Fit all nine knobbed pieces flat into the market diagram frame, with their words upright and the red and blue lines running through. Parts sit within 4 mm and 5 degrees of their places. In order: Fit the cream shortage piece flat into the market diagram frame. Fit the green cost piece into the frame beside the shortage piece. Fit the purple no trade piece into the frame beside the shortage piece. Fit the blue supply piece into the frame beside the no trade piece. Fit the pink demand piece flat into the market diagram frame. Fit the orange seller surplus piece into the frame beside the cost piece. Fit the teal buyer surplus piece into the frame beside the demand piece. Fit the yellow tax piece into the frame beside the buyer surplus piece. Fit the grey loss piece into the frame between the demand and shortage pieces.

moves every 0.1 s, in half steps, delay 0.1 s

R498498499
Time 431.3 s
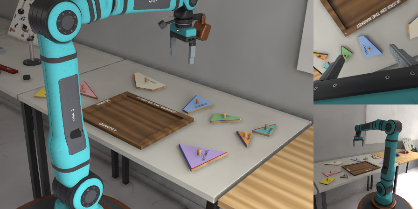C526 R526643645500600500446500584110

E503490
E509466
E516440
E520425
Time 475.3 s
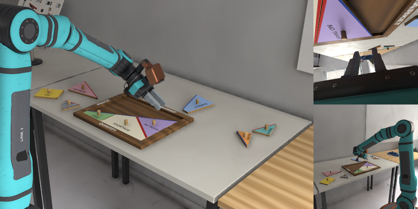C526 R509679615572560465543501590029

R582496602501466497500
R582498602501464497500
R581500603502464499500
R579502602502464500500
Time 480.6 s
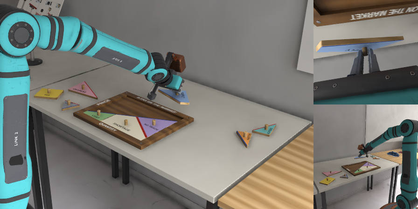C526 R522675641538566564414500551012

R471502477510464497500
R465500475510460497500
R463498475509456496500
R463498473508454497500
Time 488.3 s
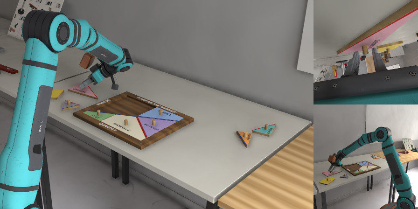C526 R418692691422559519477500403030

hold
hold
R500498498500500500470
hold
hold
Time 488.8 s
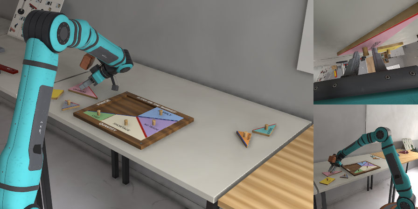C526 R418692691422559519477500403024

hold
R499486496
R501468496500502500500
R506444492500510500500
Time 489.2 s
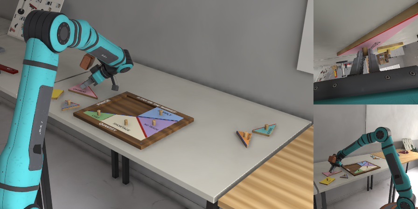C526 R418692691422559519477500403012

R516426488500522500500
R523426484500534500500
R529438479502542499500
R530458478502546499500
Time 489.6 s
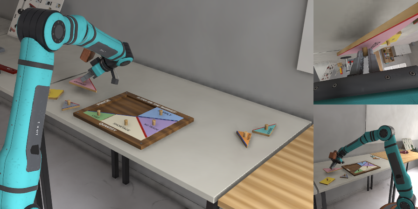C526 R420682689424559527466499406012

R532476477502546499500
R531488477500546500500
R533494477500546500500
R532496477500548500500
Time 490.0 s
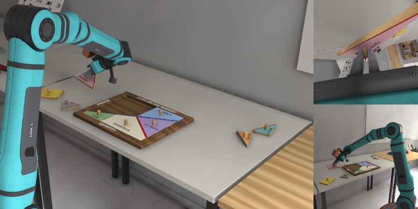C526 R425677686434559547442500419012

R532496476502548499500
R532496475501548499500
R533496476501546499500
R533496477498546499500
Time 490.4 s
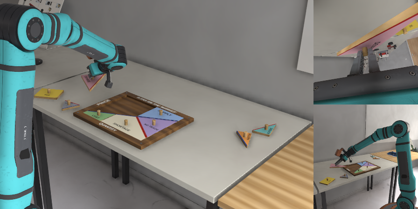C526 R431676682450559564421500439012

R533498479498546499500
R532496477498546499500
R532496475498546499500
R531492476497548497500
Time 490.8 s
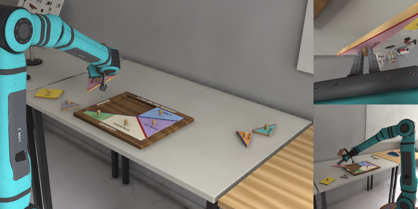C526 R437676678470559575407499463012

R531492476495548496500
R530490478492546498500
R530490478490542498500
R528490482488538499500
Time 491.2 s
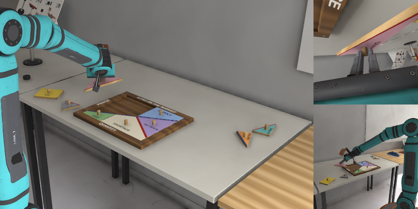C526 R443676674493562578400500491012

R524490485488534500500
R522488485490530500500
R519488486492528501500
R518490486492528501500
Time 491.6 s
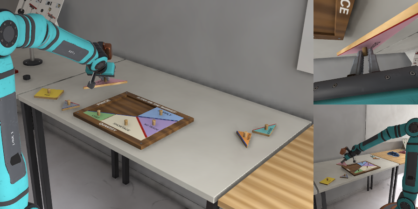C526 R448675672509567573401500513012

R520492484494530501500
R523494483496532501500
R523496484500532500500
R522498485501532497500
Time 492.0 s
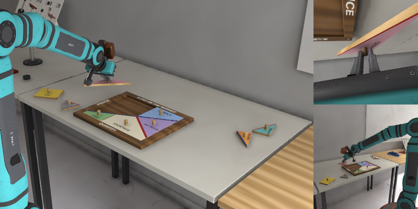C526 R451674669521570568405500530012

R522500483505530496500
R521500482507528495500
R519502484507528497500
R518504483509530495500
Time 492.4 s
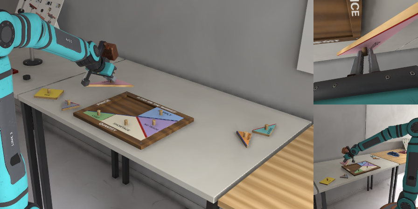C526 R455674667534569564412500547012

R520504483509532495500
R523504480509534492500
R528502477509540491500
R530502476509544492500
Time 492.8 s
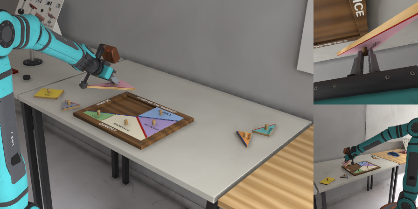C526 R459675664548564560422500563012

R531500477507546493500
R532500475504546496500
R533498476501546496500
R532498473500548497500
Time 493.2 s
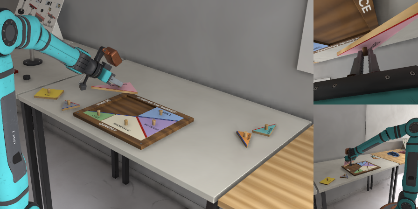C526 R464676661565560547441499581012

R532498475501548498500
R531498476500548500500
R531498474500548500500
R532498475498548499500
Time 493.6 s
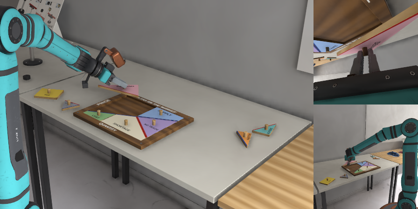C526 R470676657576559527466499594012

R532498474498548499500
R532498474498548500500
R532498474500548500500
R531502474500548500500
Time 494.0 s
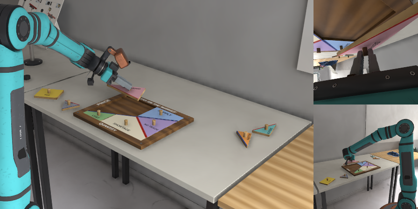C526 R476676653581559505495500600012

R532510475500548502500
R528520475498544502500
R525528478498540500500
R520534481498532500500
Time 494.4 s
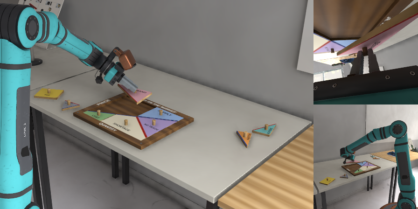C526 R481678649579559482523499597012

R515538487500524500500
R509534490500516500500
R504526494
R500514496
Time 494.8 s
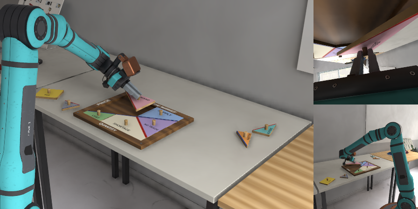C526 R485685646575559469538500592012

hold
hold
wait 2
R499500498
R501504497
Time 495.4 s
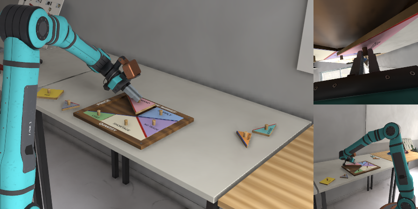C526 R485687646574559468540500592012

R501508497
R501510497
R501510497
R504508498
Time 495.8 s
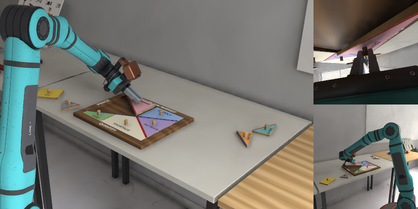C526 R485689646574559468540500592012

R504506498
R506504499
R504502500
R504502498
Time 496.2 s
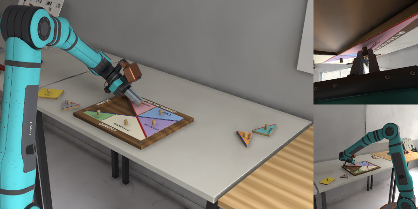C526 R486690646574559468540500592012

R502500499500500500518
hold
hold
hold
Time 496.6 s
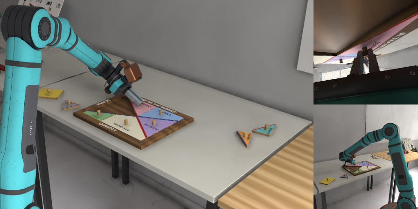C526 R486691646574559468540500592013

hold
R498496496
hold
hold
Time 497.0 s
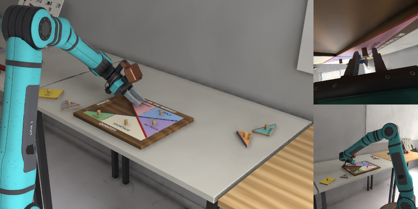C526 R486691646574559468540500592030

hold
R503480497
R509460492
R528440479
R549432466500498500500
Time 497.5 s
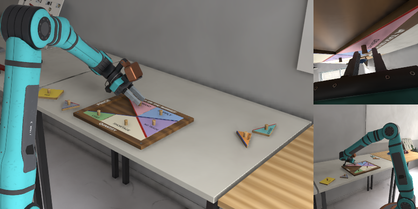C526 R487688646574559468540500592030

R573442453
R590458442500496500500
R603478437500496500500
R606488432502496499500
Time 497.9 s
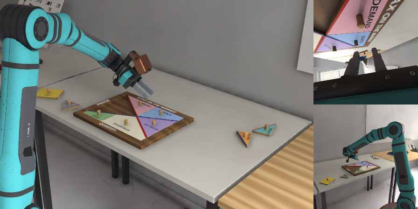C526 R498679639574559469539500592030

R606494433502496499500
R608496430
R608498431500496500500
R609498432499494498500
